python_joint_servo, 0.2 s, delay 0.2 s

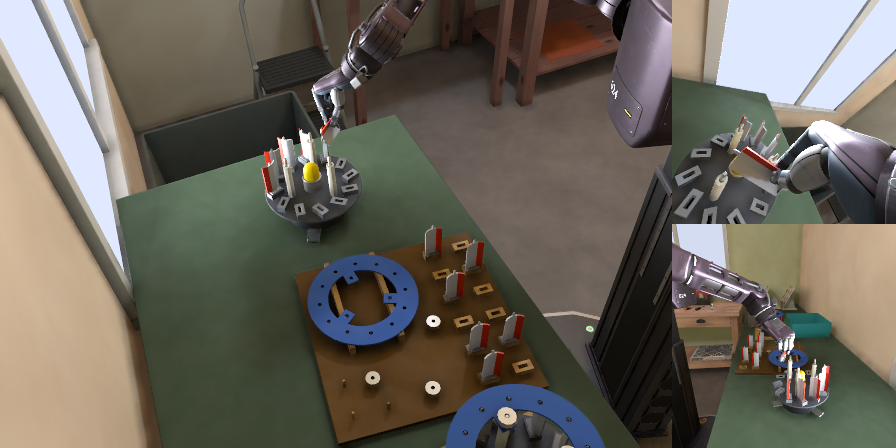R joints 102 43 -120 98 53 -57 103, 594 -194 1073, 10 16 -98, 88 -47 1, 0, tips 12 32 105, 14 42 105, 5 38 53, -9 36 47, -18 35 43. Torso joints 796. Base. Camera 558 813 1853, 3 -68 -73, -100 5 -9
arm.servo_j([1.777, 0.752, -2.096, 1.704, 0.931, -1.002, 1.805])
arm.gripper.move(0.000)
arm.move_thumb(0.012, 0.032, 0.105)
arm.move_index(0.014, 0.042, 0.105)
arm.move_middle(0.005, 0.038, 0.053)
arm.move_ring(-0.009, 0.036, 0.047)
arm.move_little(-0.018, 0.035, 0.043)
torso.move(0.796)
base.move(0.000, 0.000, 0.000)

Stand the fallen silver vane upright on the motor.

arm.servo_j([1.706, 0.902, -2.047, 1.763, 0.794, -0.783, 1.860])
arm.move_thumb(0.015, 0.045, 0.100)
arm.move_index(0.014, 0.038, 0.103)
base.move(0.000, 0.000, -0.001)
